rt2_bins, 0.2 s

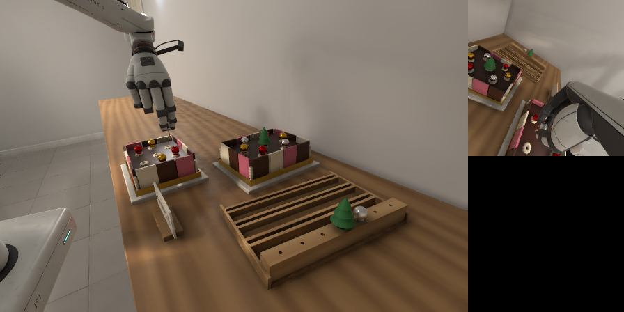R 455 274 952, 1 -2 -100, 1 -100 2, 13, tips 21 47 177, 34 81 178, 9 83 179, -15 61 79, -31 60 72. Camera 438 -406 1121, 27 87 -41, 94 -33 -6

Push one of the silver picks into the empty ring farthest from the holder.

0 122 145 127 128 128 128 254 128 128 128 128 128 128 128 128 128 128 128 128 128 128 128
